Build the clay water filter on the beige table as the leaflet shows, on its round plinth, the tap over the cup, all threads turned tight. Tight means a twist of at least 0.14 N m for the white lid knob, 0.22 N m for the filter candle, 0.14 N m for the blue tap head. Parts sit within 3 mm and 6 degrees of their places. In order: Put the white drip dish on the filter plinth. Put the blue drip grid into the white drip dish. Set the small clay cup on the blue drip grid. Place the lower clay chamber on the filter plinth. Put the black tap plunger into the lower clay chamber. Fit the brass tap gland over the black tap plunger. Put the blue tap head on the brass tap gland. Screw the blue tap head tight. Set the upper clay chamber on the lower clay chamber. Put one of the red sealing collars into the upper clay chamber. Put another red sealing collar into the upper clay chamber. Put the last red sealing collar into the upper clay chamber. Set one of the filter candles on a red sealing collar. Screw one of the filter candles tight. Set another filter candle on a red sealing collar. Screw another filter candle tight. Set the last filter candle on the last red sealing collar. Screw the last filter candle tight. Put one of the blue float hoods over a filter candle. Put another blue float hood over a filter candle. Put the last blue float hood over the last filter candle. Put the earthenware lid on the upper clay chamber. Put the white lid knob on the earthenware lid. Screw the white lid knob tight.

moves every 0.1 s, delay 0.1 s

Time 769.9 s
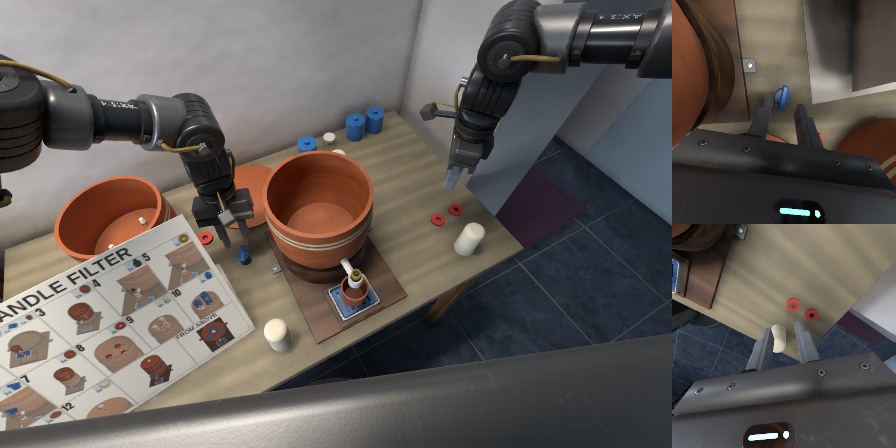C558 R562635364500600500528500596030e608543331 L446662338506597476403500477032e409556318 E493557

L500499500500501500500
L500500500
hold
hold
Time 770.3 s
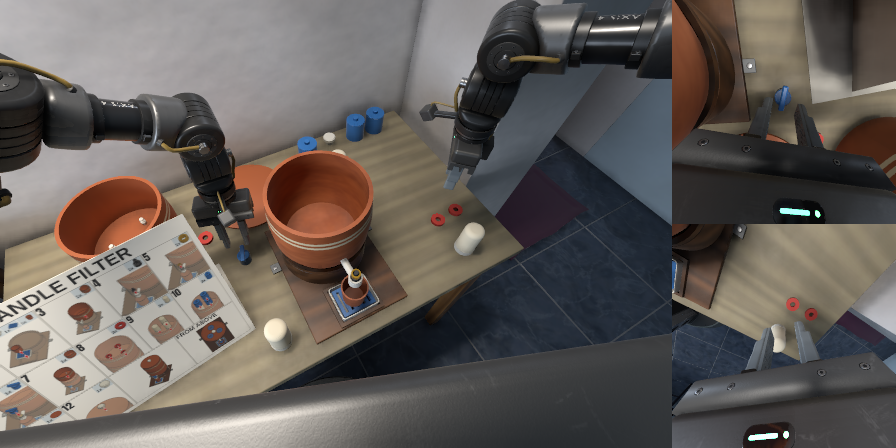C558 R563635364500600500528500596030e608543331 L446661338506597476403500478032e410555318 E493557

hold
L500509499
L500518498
L500522497
L500520498500499500500
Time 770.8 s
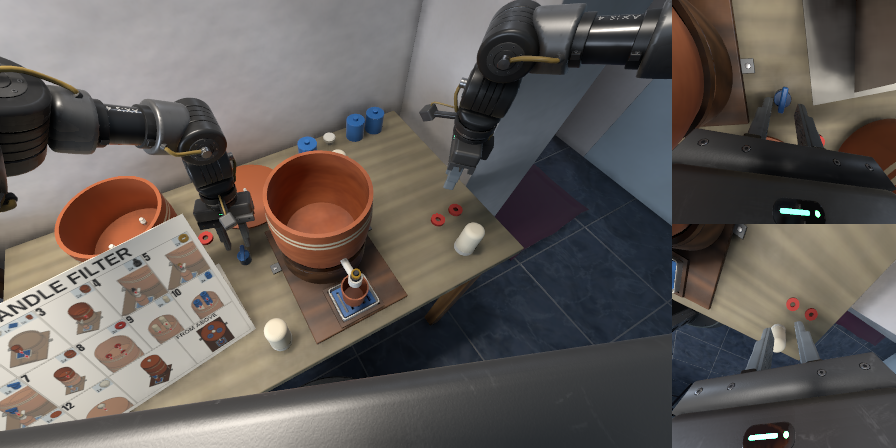C557 R562635364500600500528500596030e608543331 L446665338506597476403500478032e410558318 E493557

L500516499
L500513499
L500508500
hold
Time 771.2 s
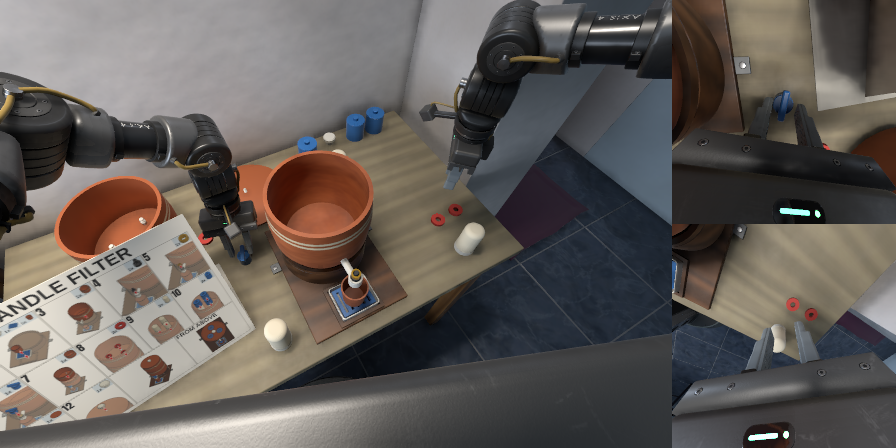C558 R562635364500600500528500596030e608543331 L446671337506597476403500477032e412563318 E493557

hold
L500500499500500500475
hold
L500500500
hold
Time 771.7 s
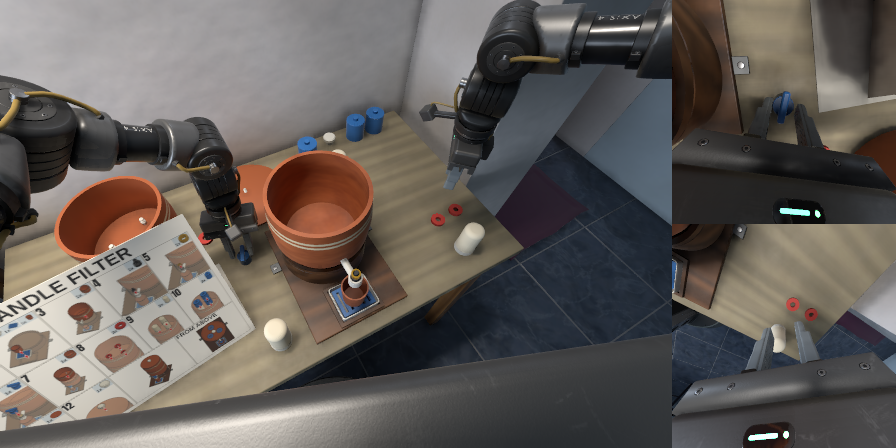C558 R562635364500600500528500596030e608543331 L446673337506597476403500477027e412564318 E493557

hold
hold
hold
L500500500500500500497
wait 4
L500495499
L500488499
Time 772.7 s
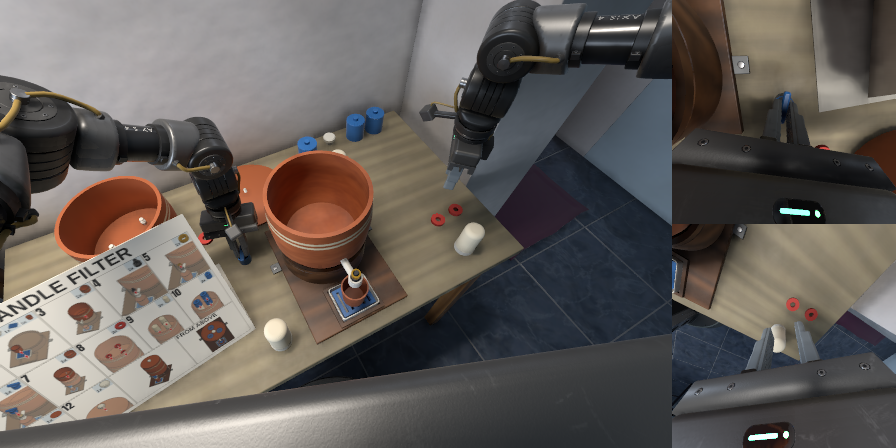C558 R562635364500600500528500596030e608543331 L446673337506597476403500477009e412564318 E493557

L500474500
L500461500
L500447501
L500440499
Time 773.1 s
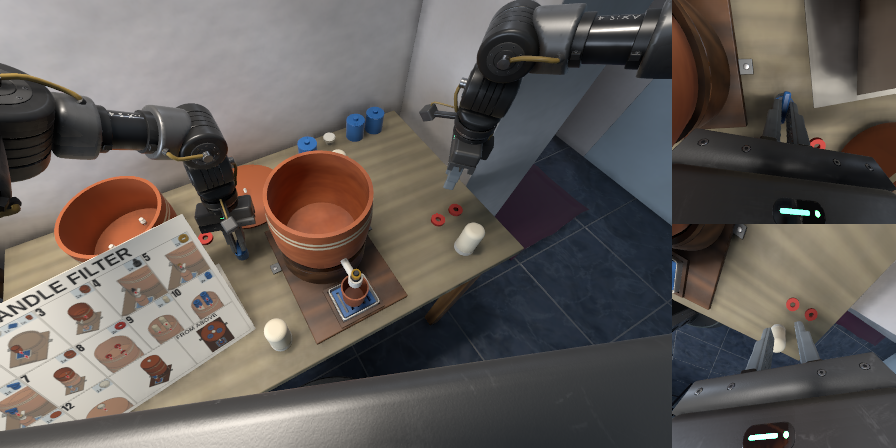C558 R562635363500600500528500596030e608543331 L446663337506597476403500477009e409557317 E493557

L501435499
L502435497
L504436494500499500500
L507438489500495501500
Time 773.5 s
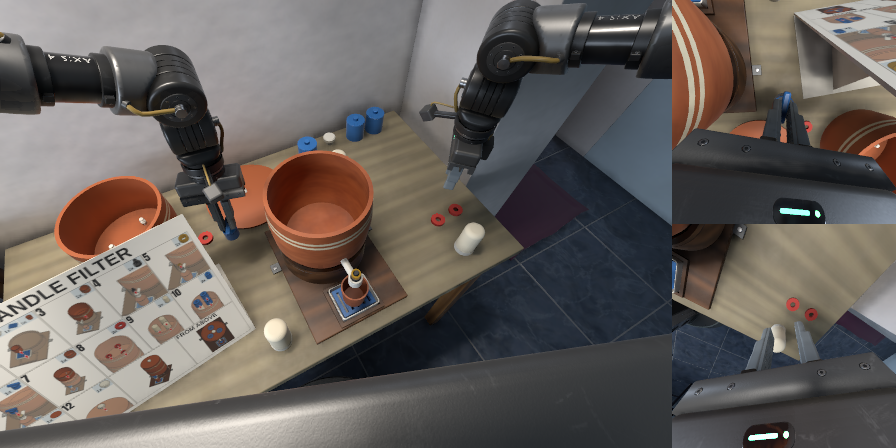C558 R562635364500600500528500596030e608543331 L447639337506597476403500477009e404540315 E493557

L512444480502485502500
L517454472503475503500
L521471466503469503500
L523486465502468503500e491493494
